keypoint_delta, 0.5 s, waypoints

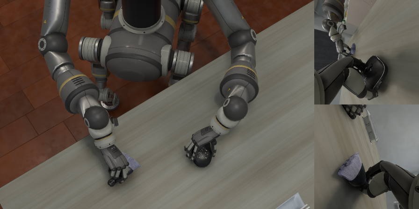R -128 1485 575, -16 88 -45, 76 -18 -62, 11, tips 13 26 104, 19 49 105, 6 51 105, -8 33 51, -17 33 46. L 140 1483 652, 4 88 -48, 100 -4 0, 58, tips 12 -6 105, 18 -76 105, 3 -76 105, -10 -71 102, -23 -71 93. Camera 1502, 0 87 49, 100 0 0

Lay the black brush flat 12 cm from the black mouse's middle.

R533445502516499488501502505t503521491i498489496m499490495r500501496l500501497 L500502500486500500515499500t501479498i500512500m500510499r500501500l500499499
